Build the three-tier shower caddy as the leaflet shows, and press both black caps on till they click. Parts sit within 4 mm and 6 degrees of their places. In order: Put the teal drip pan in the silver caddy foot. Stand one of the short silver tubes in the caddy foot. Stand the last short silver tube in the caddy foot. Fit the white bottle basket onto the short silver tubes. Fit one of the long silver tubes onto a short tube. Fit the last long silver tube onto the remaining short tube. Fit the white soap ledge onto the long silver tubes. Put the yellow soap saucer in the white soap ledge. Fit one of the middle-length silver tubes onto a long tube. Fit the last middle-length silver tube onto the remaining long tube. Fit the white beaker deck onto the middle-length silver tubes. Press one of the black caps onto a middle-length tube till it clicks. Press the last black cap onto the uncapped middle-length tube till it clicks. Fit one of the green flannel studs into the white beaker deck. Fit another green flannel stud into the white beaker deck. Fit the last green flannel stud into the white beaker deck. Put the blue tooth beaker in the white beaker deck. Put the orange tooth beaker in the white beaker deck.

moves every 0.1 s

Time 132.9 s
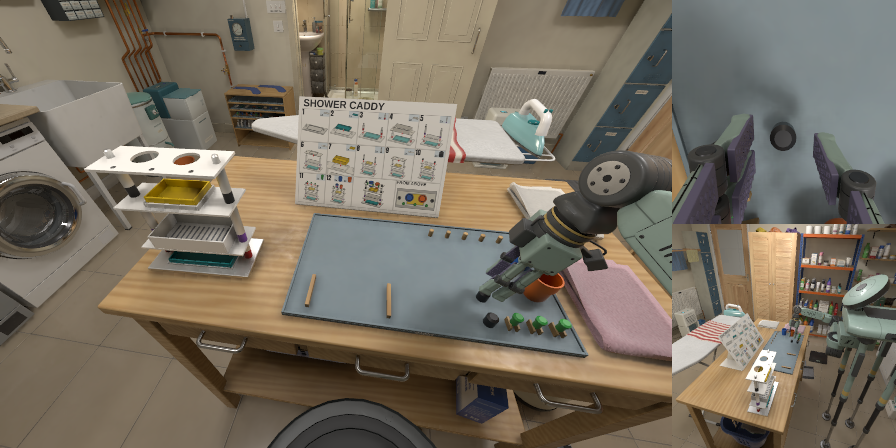C542 R579602327478597509540500592040e593565234 E508542

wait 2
R500500500
hold
R500501500
R500505501
R499509501
R499516500
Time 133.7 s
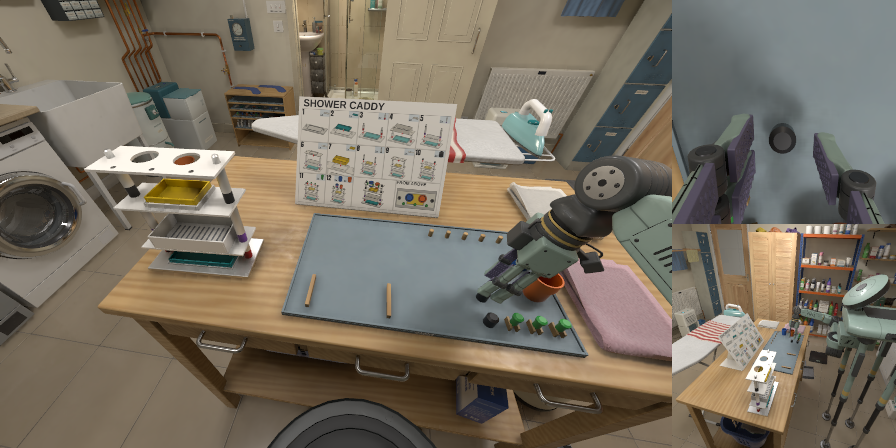C542 R579604327478597509540500592040e593566234 E508542

R500520500
R500517500
R500511500500499500475e500503498
R500506500
R500503500500500500500
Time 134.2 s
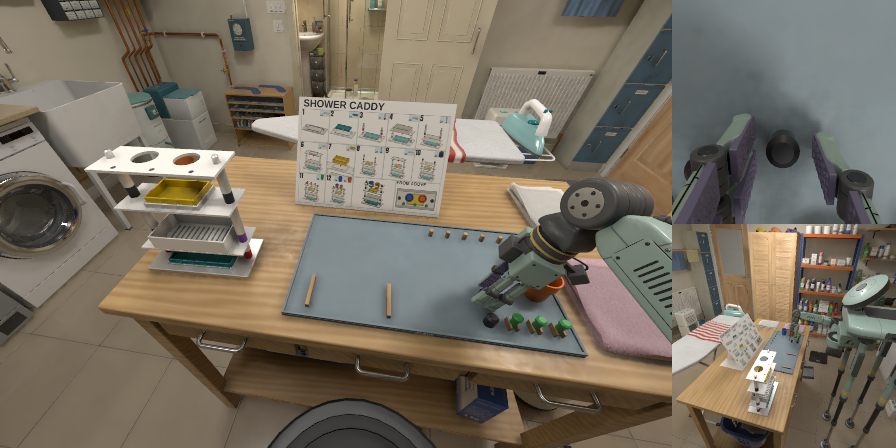C542 R579611327478597509539500592036e594570233 E508542

hold
hold
hold
hold
hold
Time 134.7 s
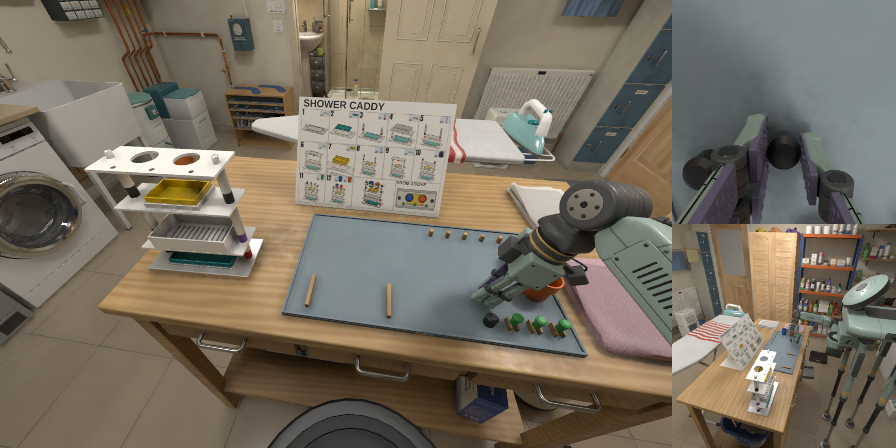C542 R579612327478597509539500592021e594570233 E508542

R500496500500500500490
R500490500
R500481500
R499474500
R496465501e498478503
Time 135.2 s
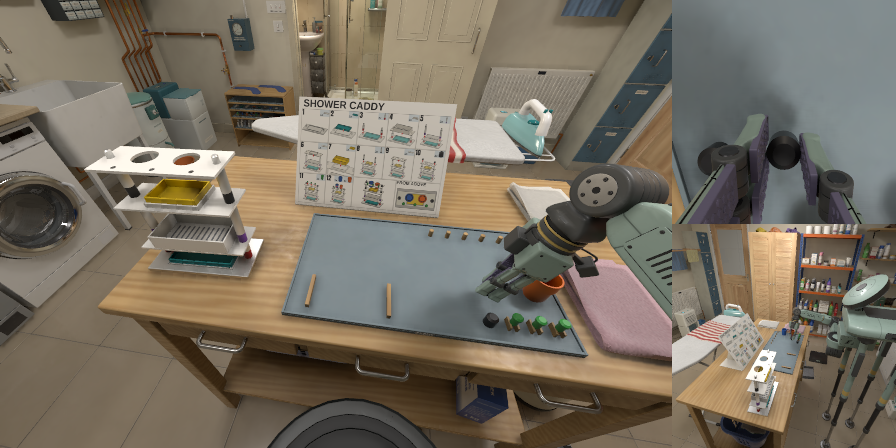C542 R579604327478597509539500592021e593567234 E508542

R494456501
R490452502
R485451503e496474510
R480453504e494470511
R474455505e493471513
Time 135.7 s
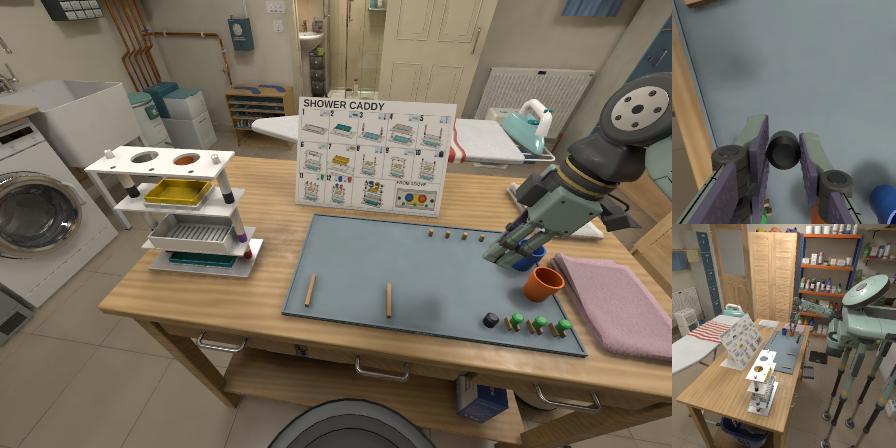C542 R572579328478597509539500592021e591552239 E508542

R468459506e493474515
R463464507e492475516
R458469508e492476517
R455474508e495486523
R452479509500499501500e497493529
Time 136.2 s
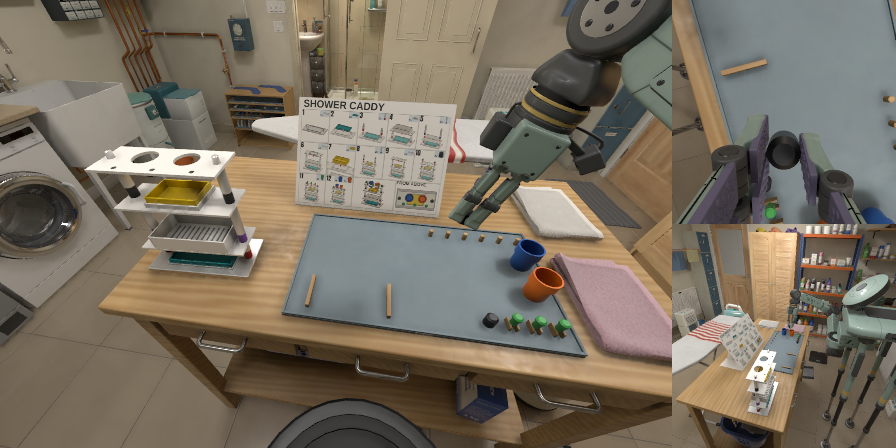C542 R552560332479597509540500592021e587539248 E508542

R450484510e494490528
R449488510e493491530
R448489509e493494534
R448489509e490491534
R449489509500499500500e488493538
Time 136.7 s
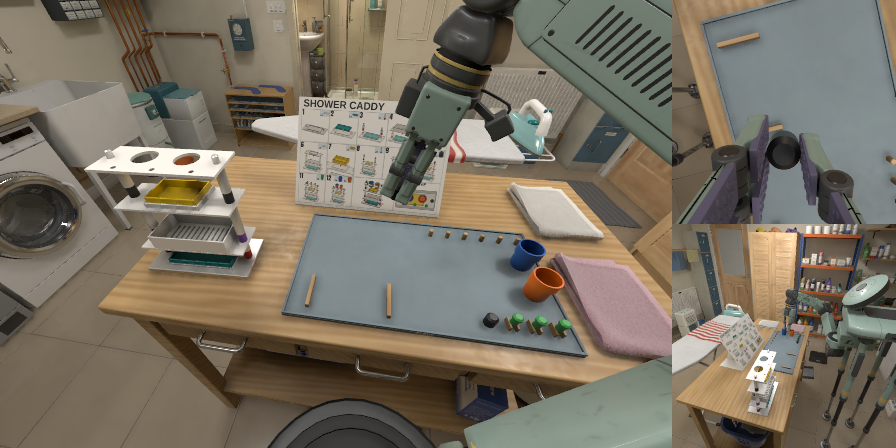C542 R524553337478597509539501592021e583534265 E508542

R449489509e485494540
R449490510e483496543
R448489510e479499547
R449489510e476497544
R449490510501499501500e472496542
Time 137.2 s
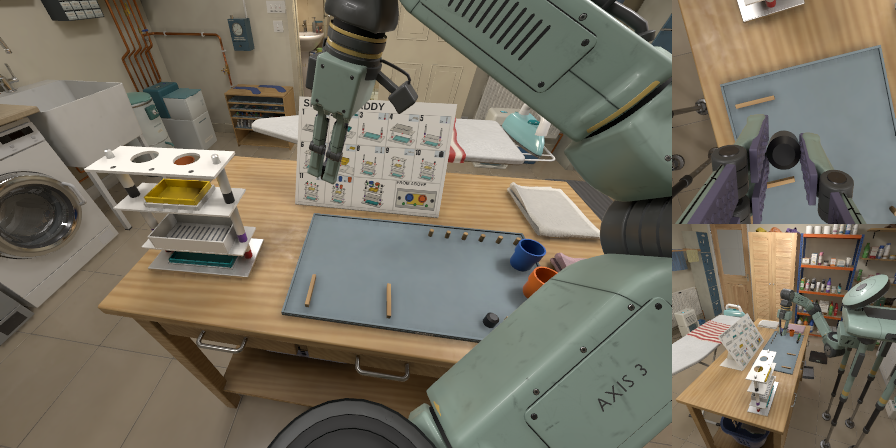C542 R496547342479597508538501593021e572531289 E508542

R448489510e468494539
R449489510e464496538
R448489509e460496537
R448490509e459493531
R450490509e457495529
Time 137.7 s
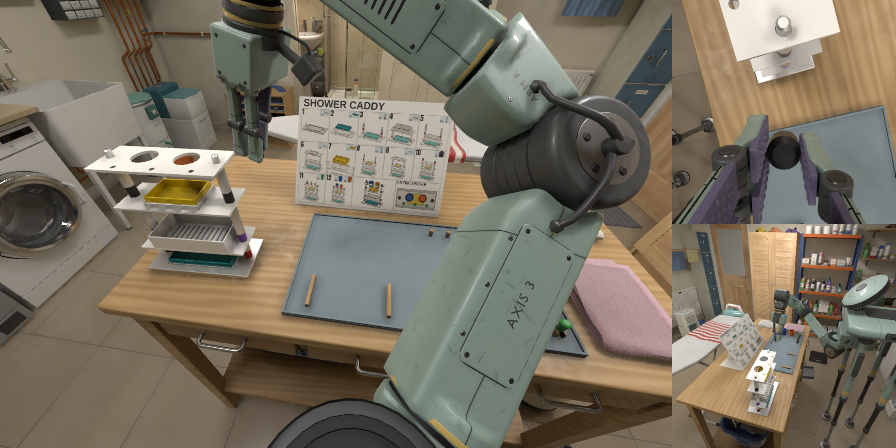C542 R468541347478597508537500593021e552528309 E508542

R449489510e454494526
R448489510e451496524
R450489509501499500500e450498521
R449490510e449496514
R449491510e449492507
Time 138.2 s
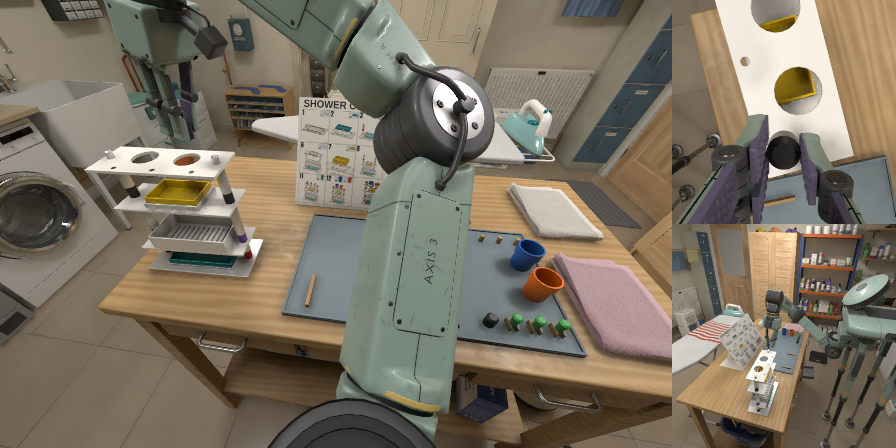C542 R441535352479597508536500593021e524525321 E508542

R448491510e447492503
R447492510501500501500e445496502
R449495510e445500501
R451500510501499501500
R454504510
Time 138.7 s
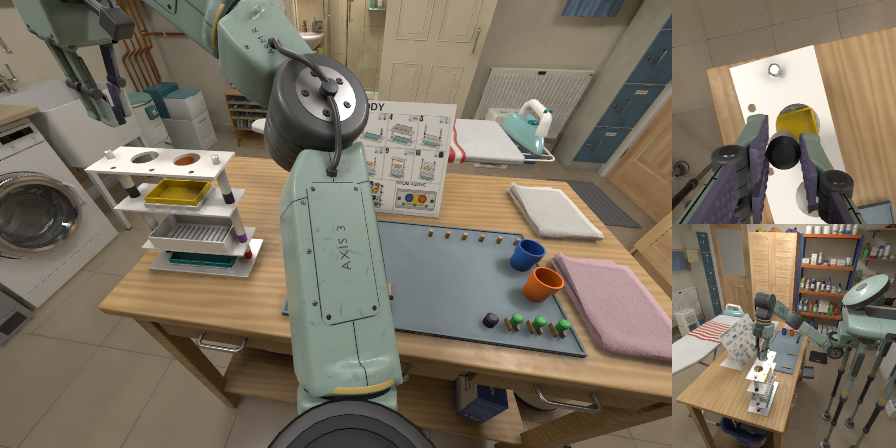C542 R412532357478597507536501593021e493524322 E508542

R465510508
R476515506
R487515504
R494511502
R499506501
